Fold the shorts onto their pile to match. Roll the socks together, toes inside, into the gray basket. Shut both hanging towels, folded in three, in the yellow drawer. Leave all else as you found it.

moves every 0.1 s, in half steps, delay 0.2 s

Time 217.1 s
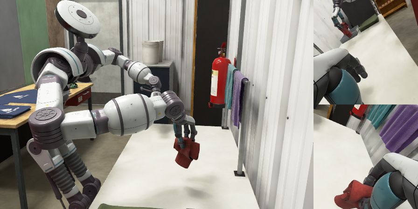C515 R531623538506600507563490577014t521542653i530576654m506577654e409582475 L496645712502598482487518598076t521490653i530394655m506394654e412553809

R511500455502518499500
R510500453501518497500
R510500449499520498500
R509500447499522498500
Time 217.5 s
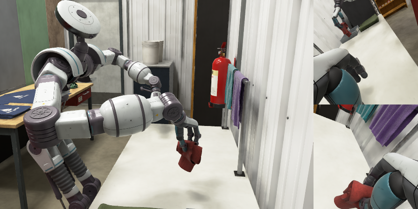C515 R533622530508599507572490568014t520542653i530576654m506578654e405581473 L496645712502598482487518598076t521490653i530394655m506394654e412553809

R509500444502522499500
R510500441502522499500e480482491
R511498436501524497500
R510498434501526497500
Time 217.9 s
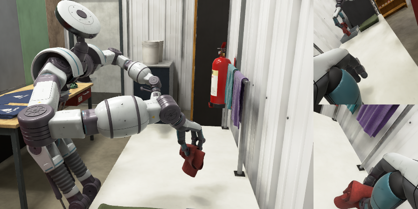C515 R535623519509599507581489557014t520542653i530576654m506578654e401579472 L496645712502598482487518598076t521490653i530394655m506394654e412553809

R509502432501526497500
R509500432501526497500
R508500431501526497500
R506500427499528498500
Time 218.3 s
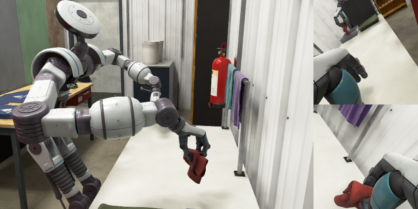C515 R538622505512599505590487542014t520542653i530576654m506578654e398576471 L496645712502598482487518598076t521490653i530394655m506394654e412553809

R505500423499526498500
R506500420499522498500
R504502414501520497500
R503504408501518497500
